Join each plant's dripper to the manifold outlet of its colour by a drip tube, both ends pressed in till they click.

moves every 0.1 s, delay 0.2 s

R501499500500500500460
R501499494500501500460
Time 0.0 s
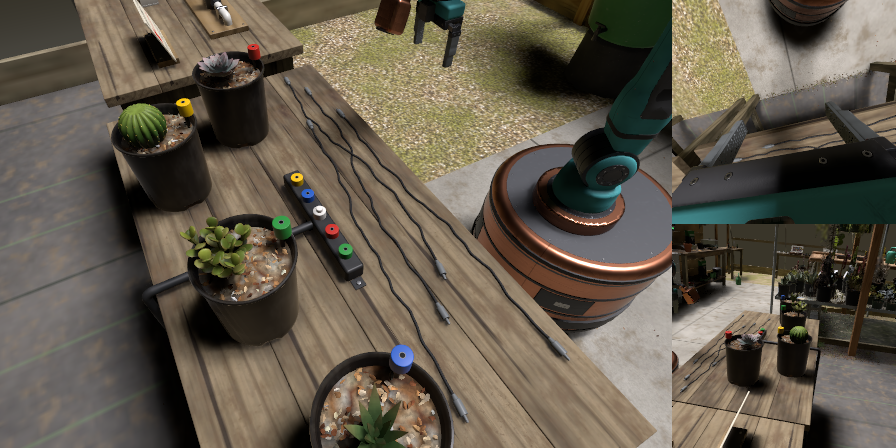C551 R551628483500600500544500410110

R501500485501503499460
R501501467501506498460
R501503448502510497471
R501504431502514496500
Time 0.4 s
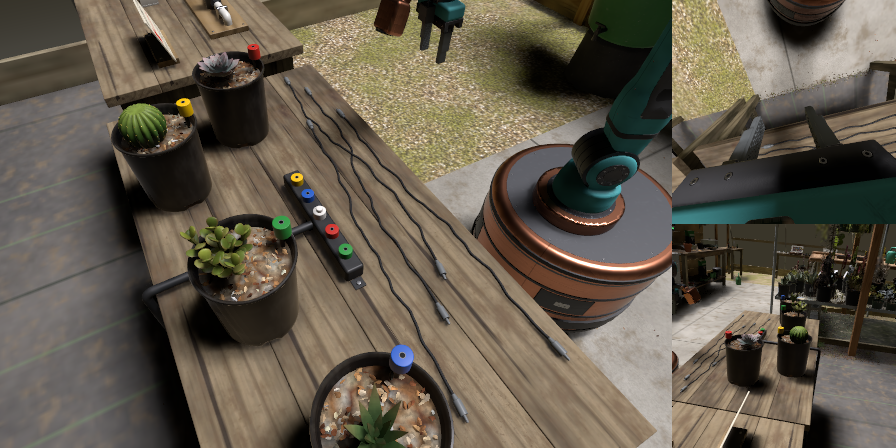C551 R550629480501600501543500409047

R501504421502517495500
R502503417501518494500
R502503415501519494500
R503502414500519494500
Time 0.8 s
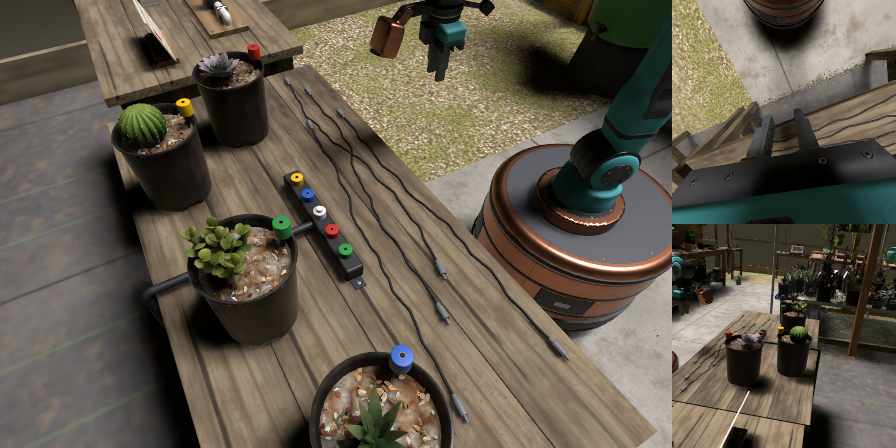C551 R550630459506600503528501404028

R503502413500520494500
R503500413499520494500
R504500413499521494500
R504500413499522494500
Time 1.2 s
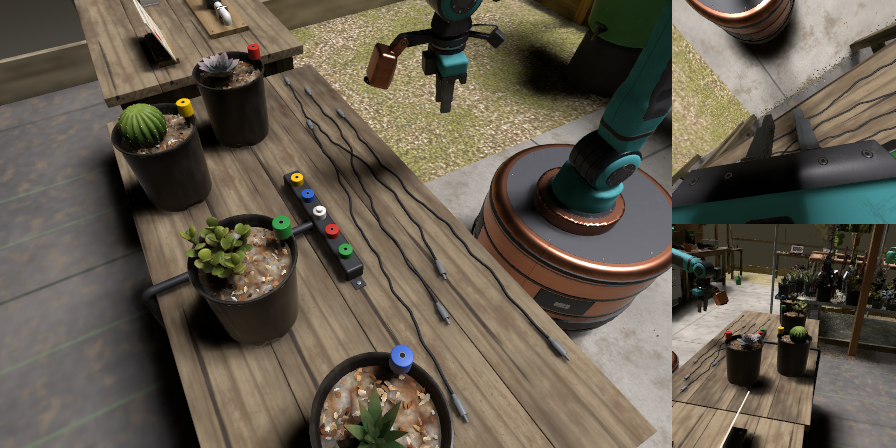C551 R550631431513599502507501400028

R504500413499523494500
R504499412498523494500
R504498412498523494500
R504499412497524494500
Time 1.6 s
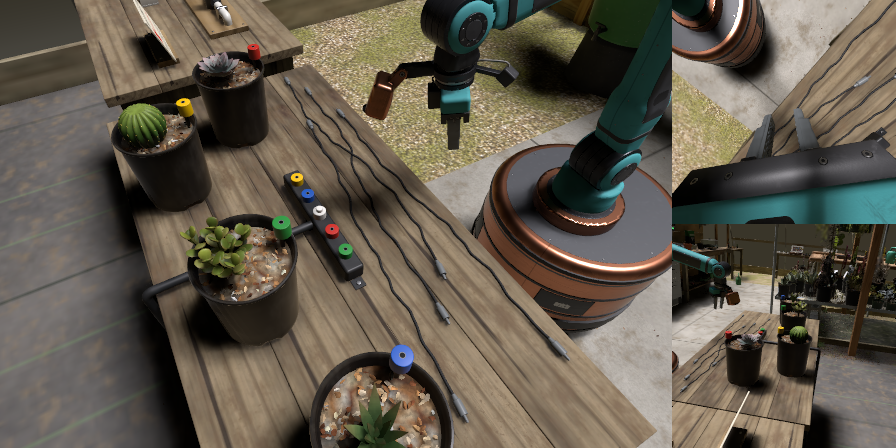C551 R551632399520598497479501402028

R503500412497524494500
R502501412496525494500
R501501412496525495500
R499503413496525495500
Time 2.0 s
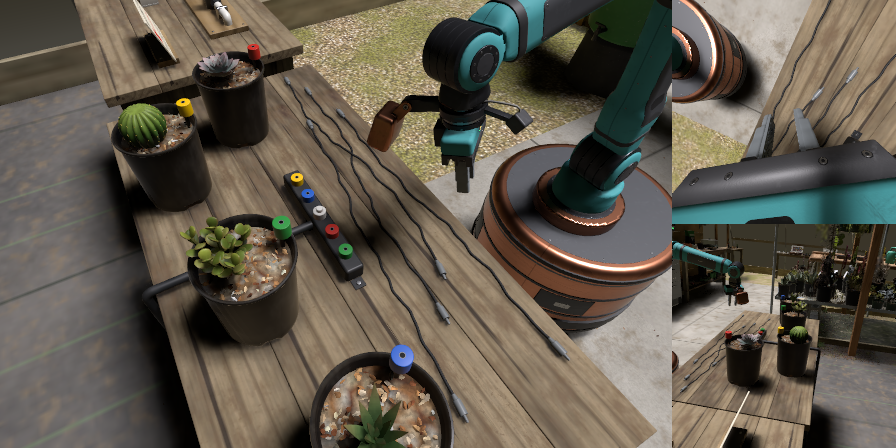C551 R551632374523597490457501410028

R498505413496525496500
R496509413496525496500
R494513414496525497500
R492517415495524497500
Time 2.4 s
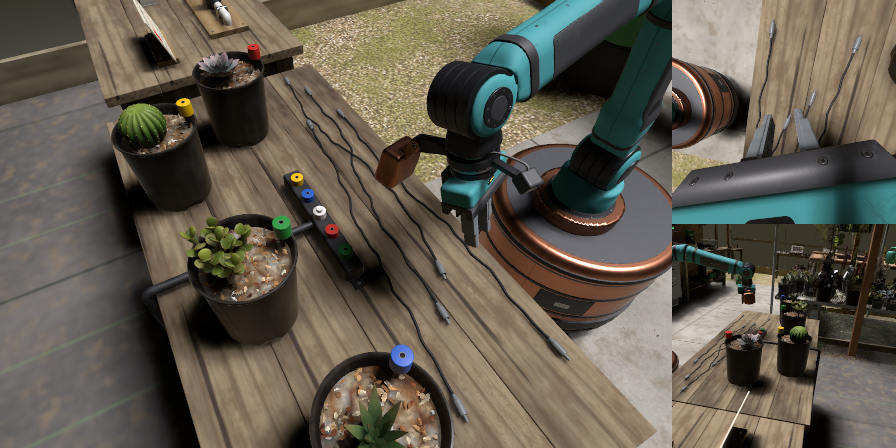C551 R550633346524595480434501425028

R490521416495523498500
R488527419495522498500
R486533422496521498500
R485538433496518498500
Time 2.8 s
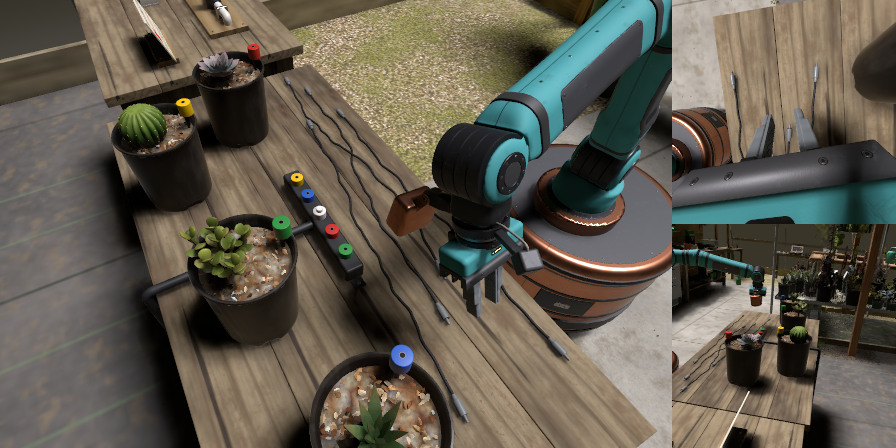C551 R547639318520593470417500445028

R485541447496514499500
R487537465496510499500
R490529481496506500500
R493518492
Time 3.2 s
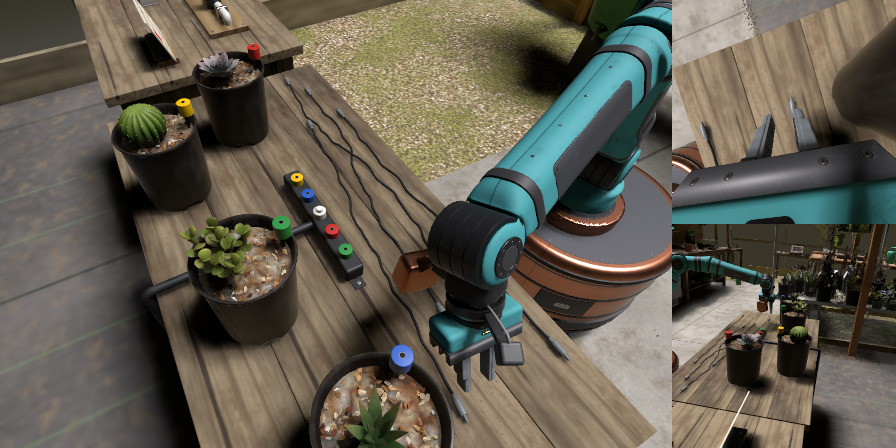C551 R543652297516592464408501462028

hold
R499503501
hold
hold
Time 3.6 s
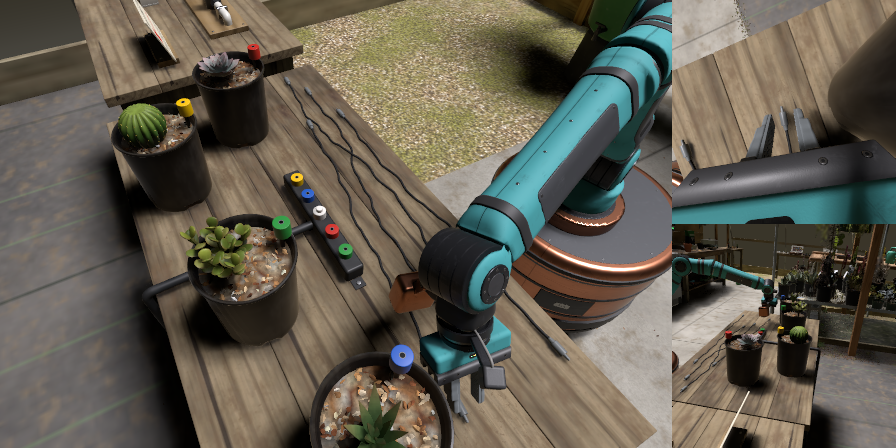C551 R540659293514591461406500465028

R500498501
hold
hold
R500497502
R500496502
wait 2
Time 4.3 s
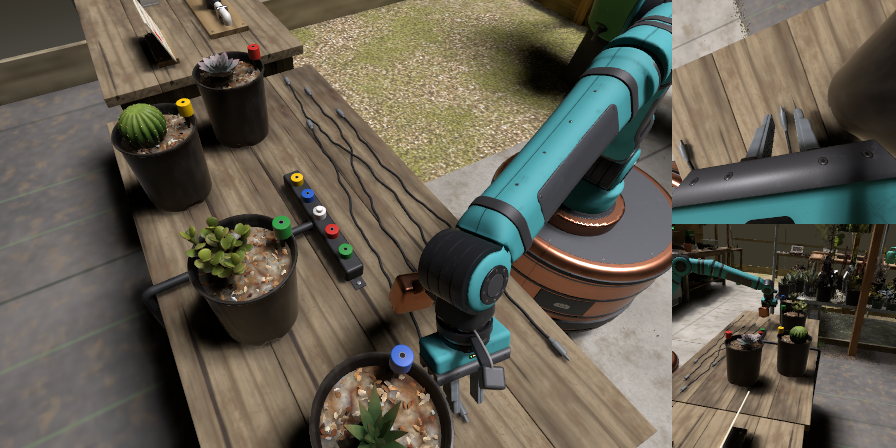C551 R540659293514591461406500465028

hold
R502508503
R503518505
R504529506
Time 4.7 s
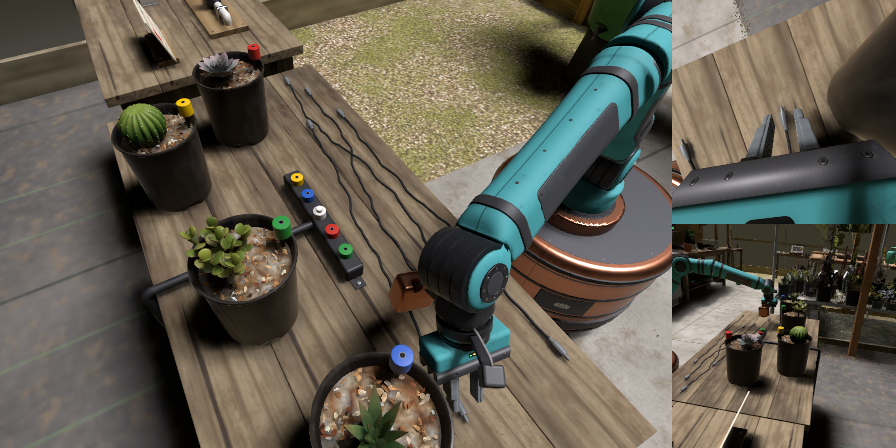C551 R540658294514591461406500465028

R503532506
R502529504
R501521503
R501511502
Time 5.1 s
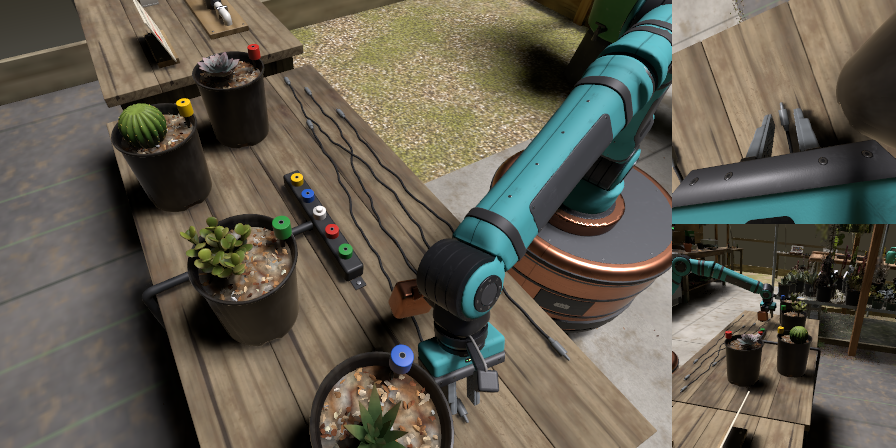C551 R541668295514591461406500465028

hold
hold
R501500501500500500472
hold
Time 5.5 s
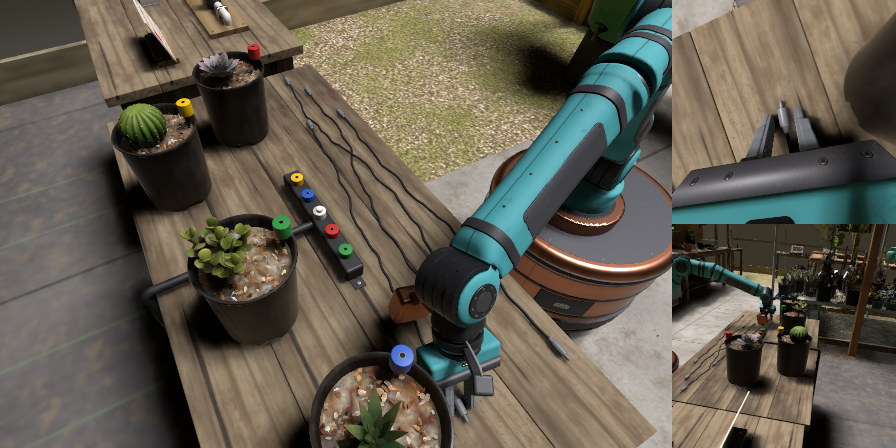C551 R541672295514591460406500465028

R500500501
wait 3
R500491502501500500500
R500481504503499501500
R501461513506497503500
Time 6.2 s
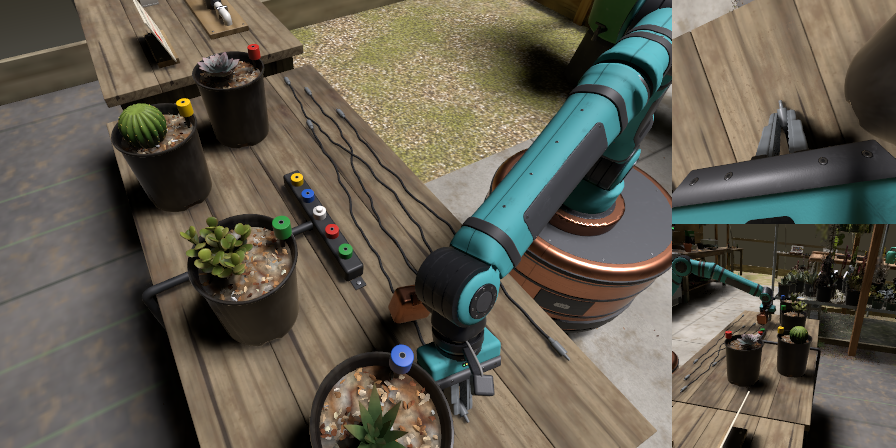C551 R542672295515591460406500465012

R502445523510494505500
R502435536514490507500
R500432544517487508500
R497434551519484510500
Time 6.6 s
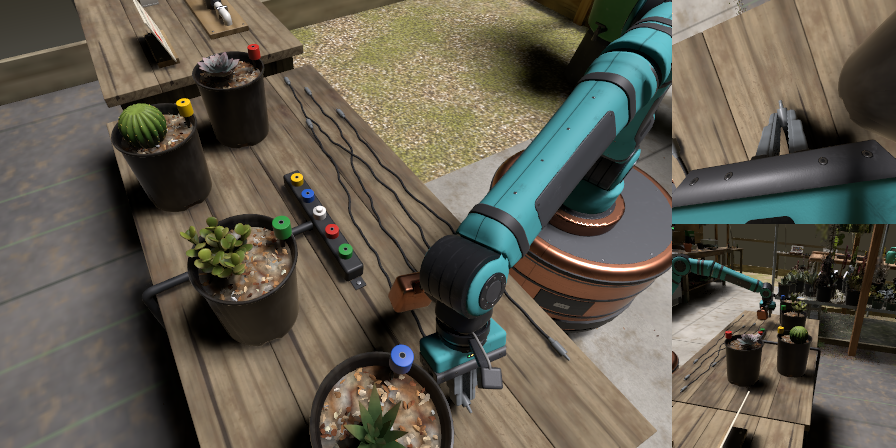C551 R542663298513593466407500463012

R493435554520482511500
R488438555520480513500
R482439554520479515500
R474441551519478517500
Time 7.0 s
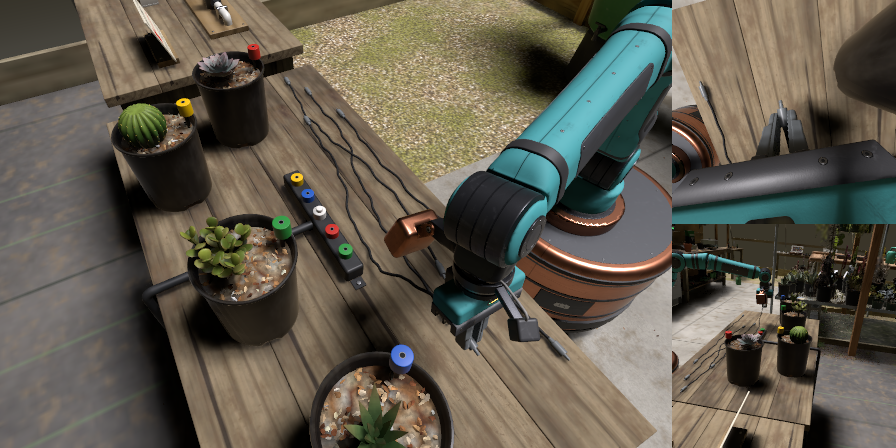C551 R541642313507599487415499448012

R466443547519477518500
R456445541518476520500
R449448536517476521500
R441451530515475522500
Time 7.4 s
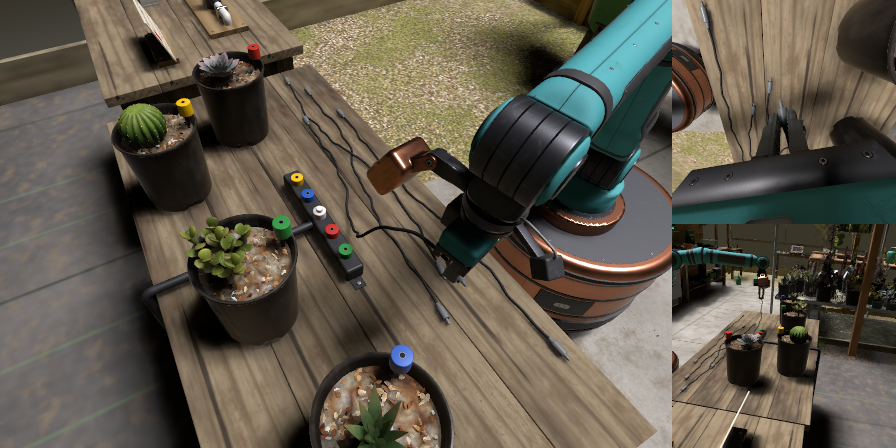C551 R532621331488599510432499426012

R436456525513476523500
R432461520512476525500
R430467516511476527500
R430475512509476529500
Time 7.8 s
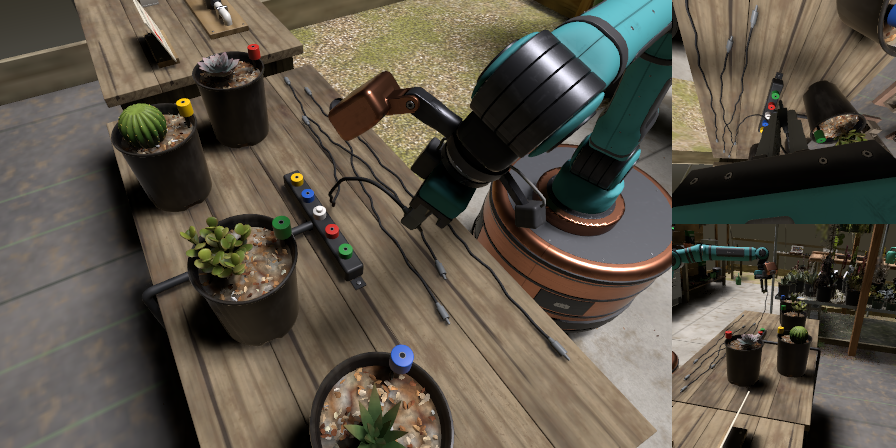C551 R517607340465592519452500412012

R431483510508477531500
R435495508506478533500
R441506507504480533500
R452519505503483529500
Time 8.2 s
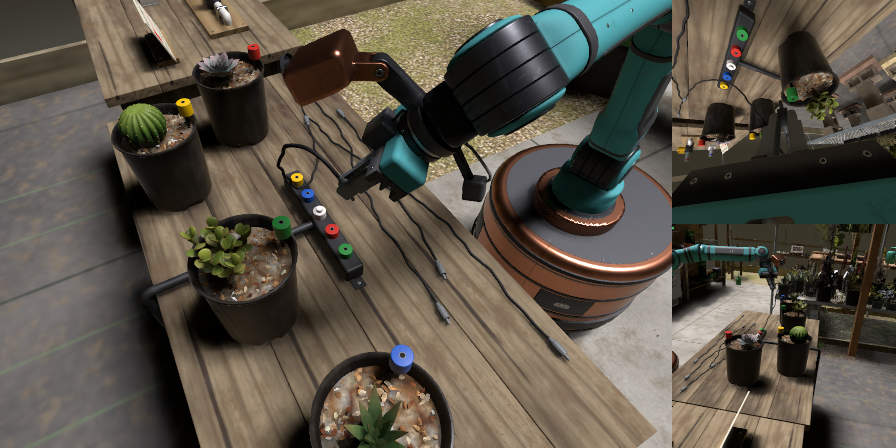C551 R494598345435574516476500403012

R464527503501487524500
R478528501501491516500
R488524500500495509500
R495514500
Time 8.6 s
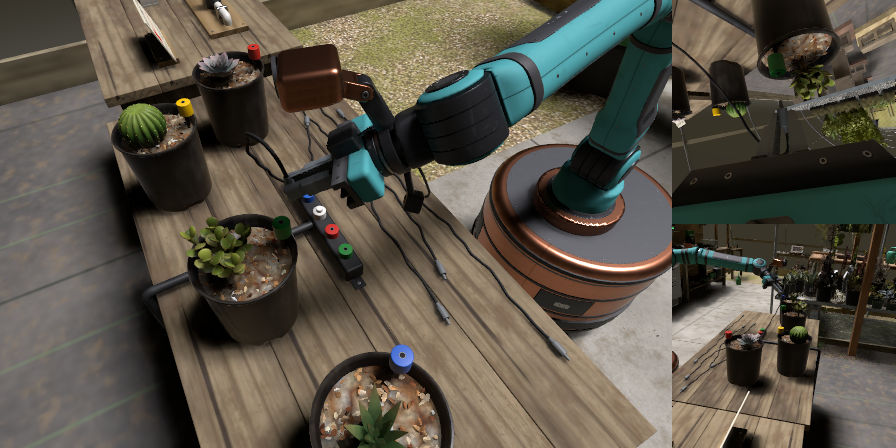C551 R477602347412548505495500400012

hold
R500502501
hold
hold
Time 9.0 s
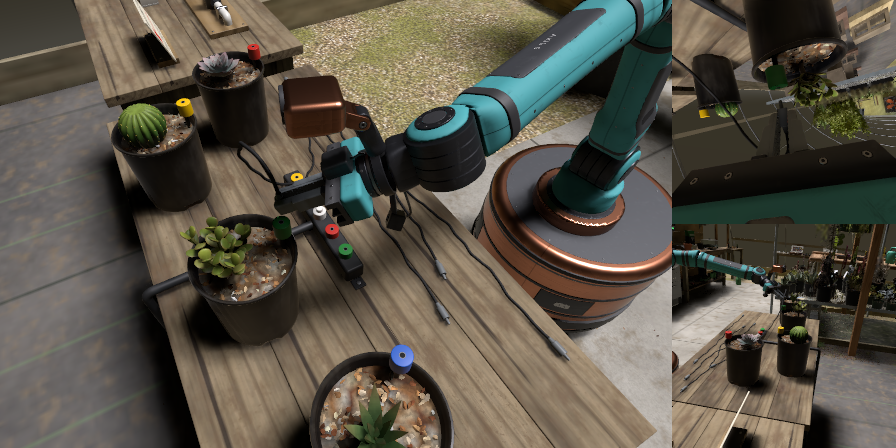C551 R474609347409541501499500400012

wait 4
R501499502
hold
hold
hold
R499504500
R497509499
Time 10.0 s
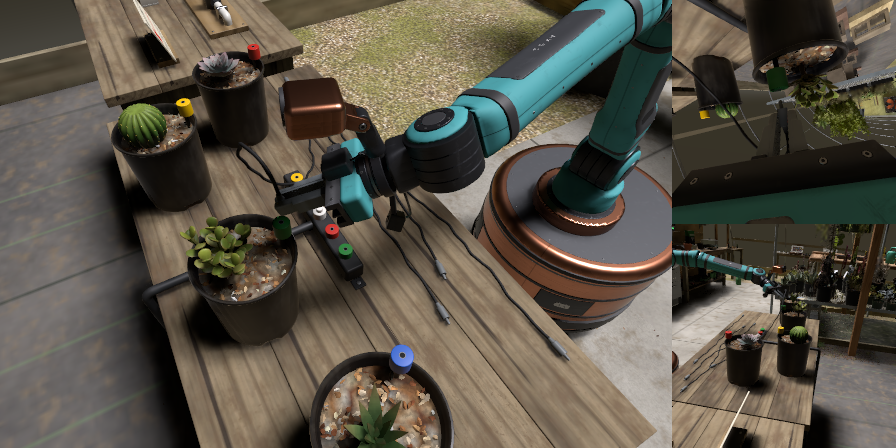C551 R474609347409541501499500400012

R497514499
R498513500
R500508501
hold
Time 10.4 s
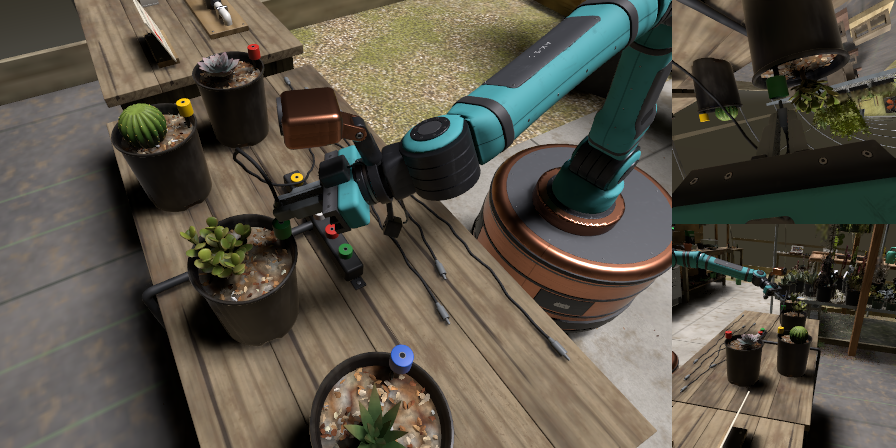C551 R473613346409541501499500400012

R500502501500499499500
R500502501
hold
hold
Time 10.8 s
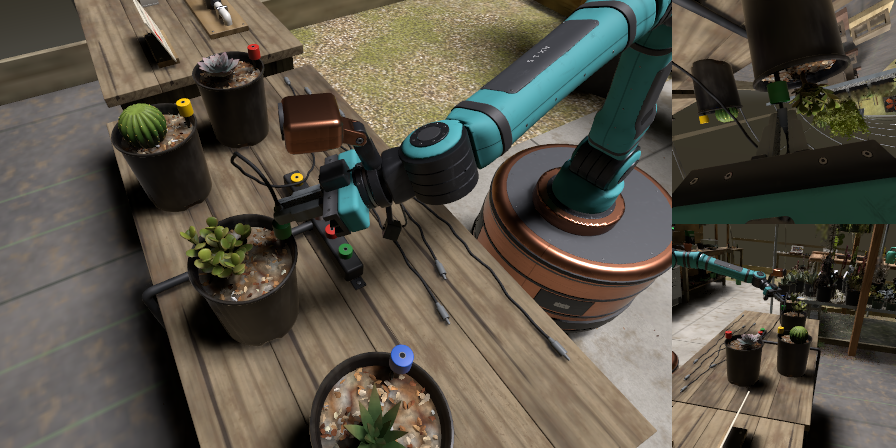C551 R473614346409541500500500400012

hold
R500505501500500499500
R500509501500500498500
R500513501500500497500
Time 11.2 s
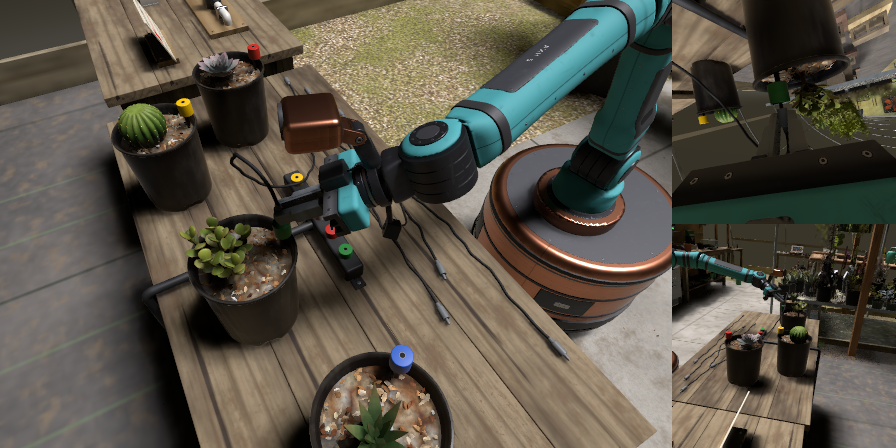C551 R473614346409541500500500400012

R500515501500500496500
R500516501
R500516501
hold
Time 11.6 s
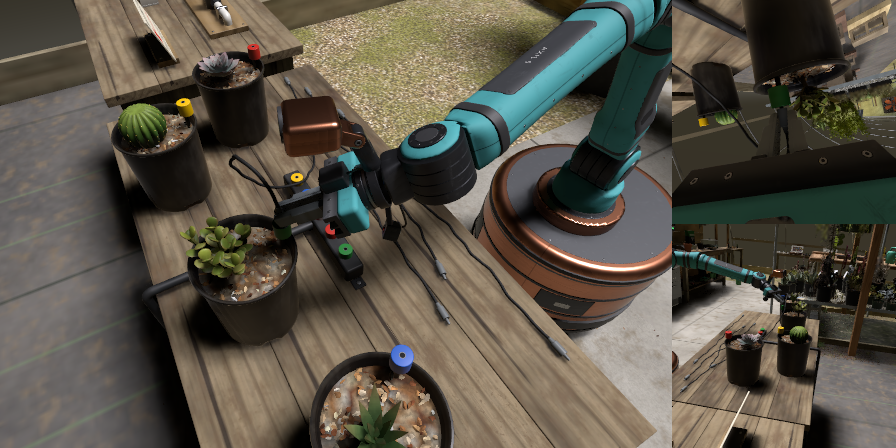C551 R473616346409542500500500400012

R500513501
R500508501501501497500
R500503501501501499500
R500500501
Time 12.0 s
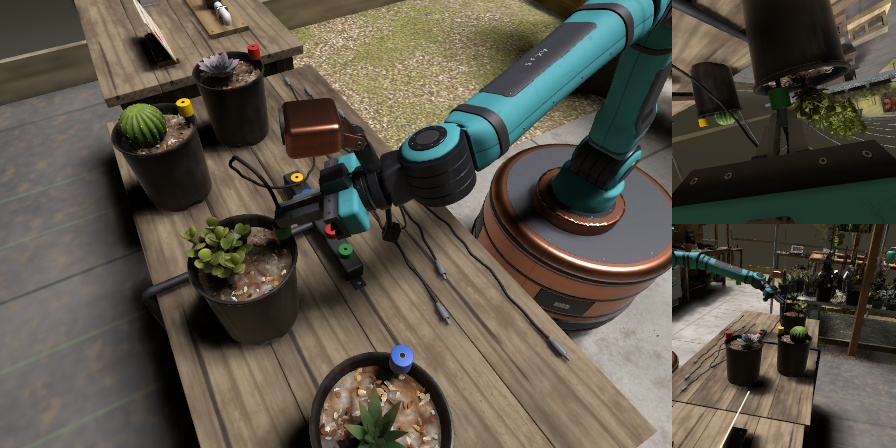C551 R473616346409541499500500400012

R500498501500500500500
R500497501
hold
hold
R501497501500500501516
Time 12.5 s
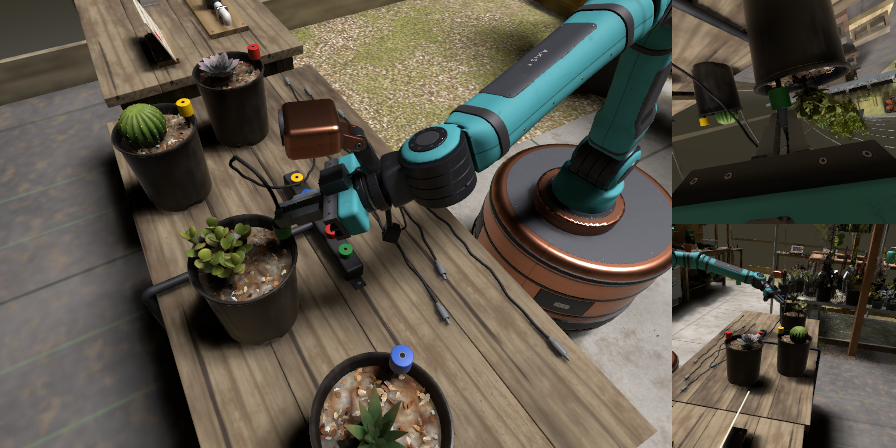C551 R473616346409541500500500400012

hold
hold
hold
R502498502
R508495502500500499500
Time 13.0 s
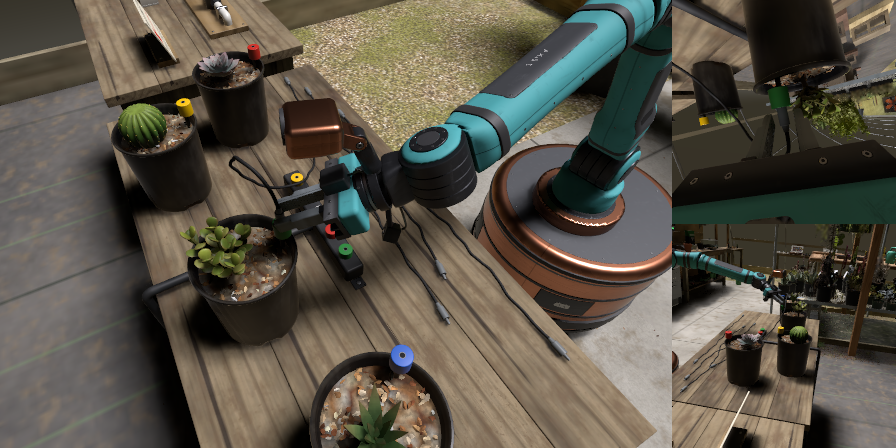C551 R473615346409541500500500400028

R519491504500499497500
R536487511500498492500
R551484521500495485500
R557487532501493478500
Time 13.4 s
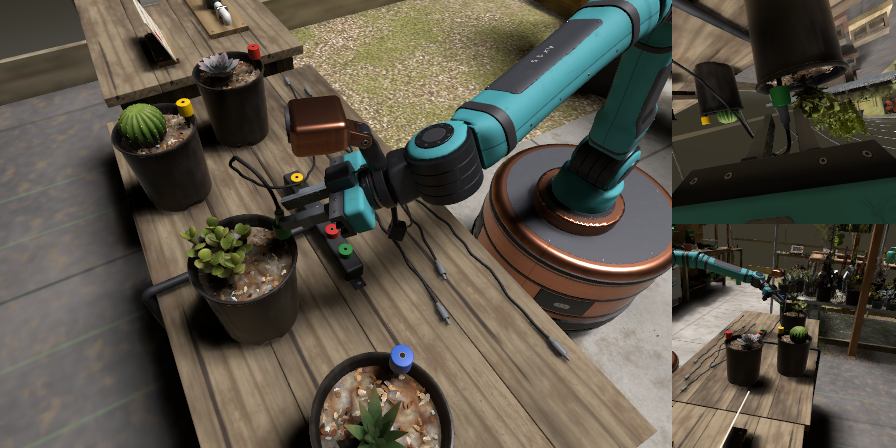C551 R476614347409542500500501400028

R555490541502490474500
R549497548503487471500
R542500554504485470500
R536503560505482471500
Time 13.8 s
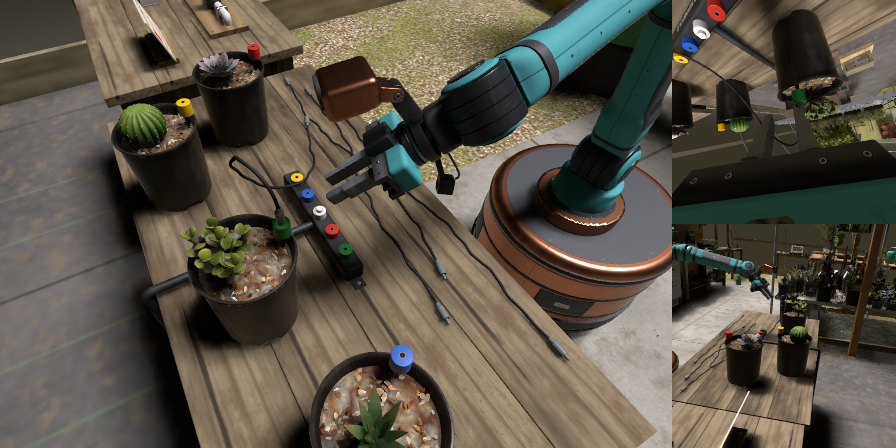C551 R493611356421562494508501400028

R529505565506480472500
R522507570507478474500
R515509574508476476500
R508512577509475479500
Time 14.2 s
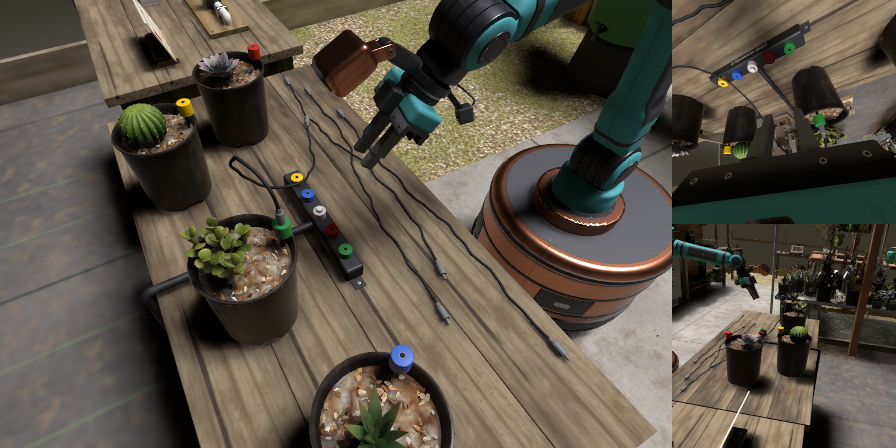C551 R505612375447583486528501404028

R502514579510474481500
R495517580512474482500
R489520581513474483500
R483522580514474485500
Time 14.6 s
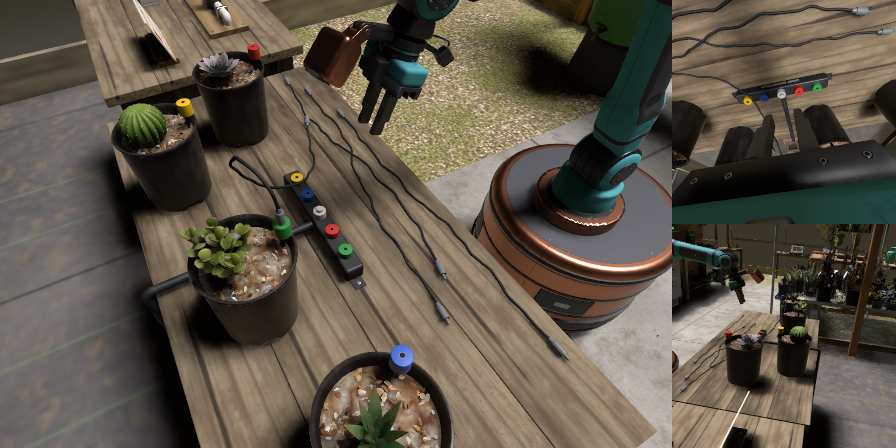C551 R508616400472595483554501416028

R479525579514474486500
R475527577515474487500
R471529576516475488500
R467531574517475490500
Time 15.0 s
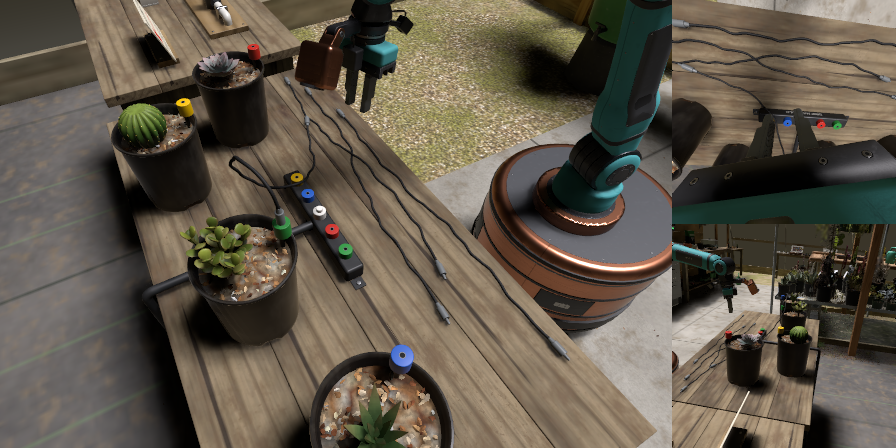C551 R503623425492599492576500435028

R463533572518475491500
R461536569519476492500
R459540567520477493500
R459544563520478495500
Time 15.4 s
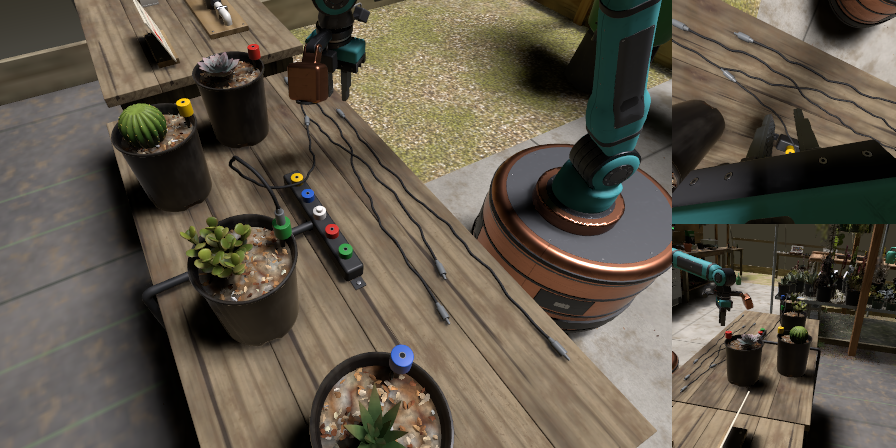C551 R493633448504600509591500459028

R460547559520479496500
R466548549518482498500
R473546537515486499500
R483538523511491499500
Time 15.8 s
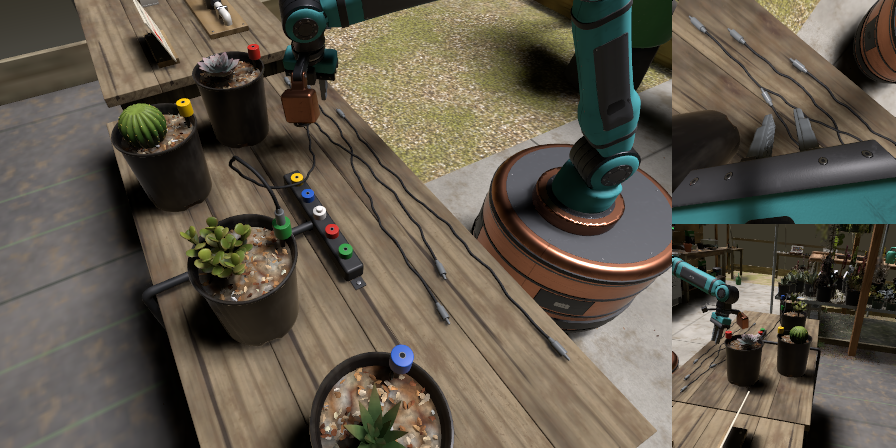C551 R479650470505594533599500485028

R491528513507495500500
R496516506
hold
hold
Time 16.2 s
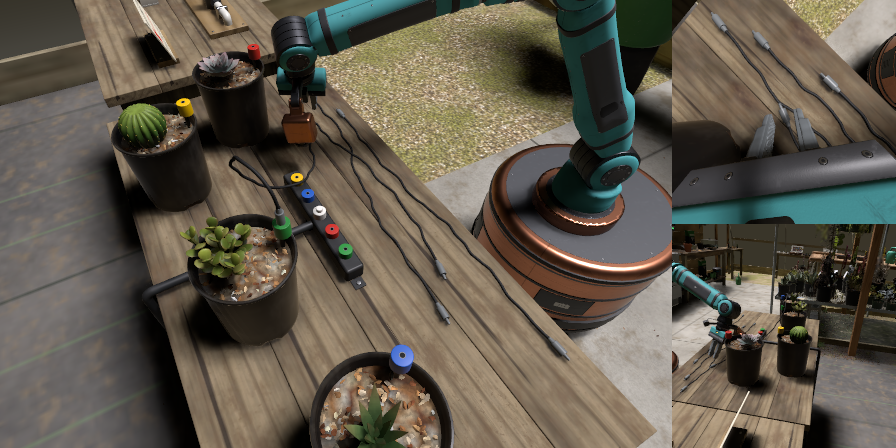C551 R474660476503591541600500493028

hold
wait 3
R501499498
hold
hold
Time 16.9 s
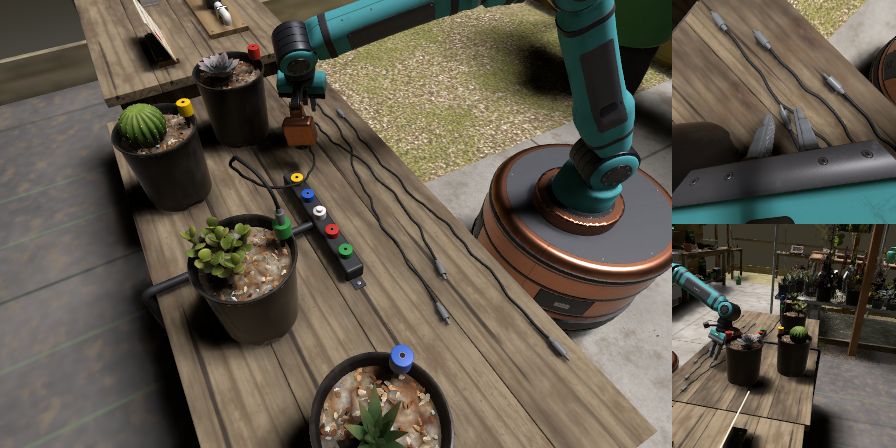C551 R474661477502591542600500494028

hold
hold
R501506499500494500500
R500514499500489500500
R500522498500486500500
